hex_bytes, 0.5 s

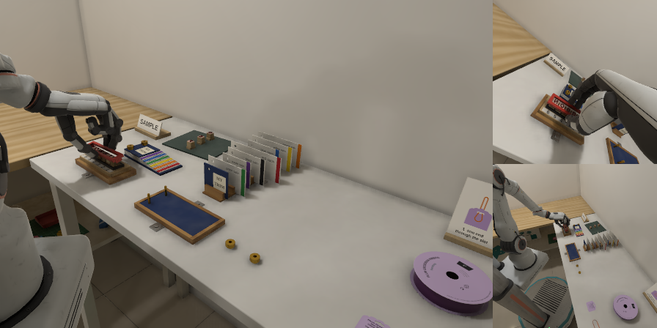R -360 379 835, 21 96 18, 60 -28 75, 26, tips 21 42 176, 34 90 178, 9 90 178, -14 61 79, -31 59 72. Base. Camera 444, 2 44 90, 100 -4 0

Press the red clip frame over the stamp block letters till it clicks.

7EB808865A1A85A7FAEAF800800800800800800800800800800800800800800800800800800
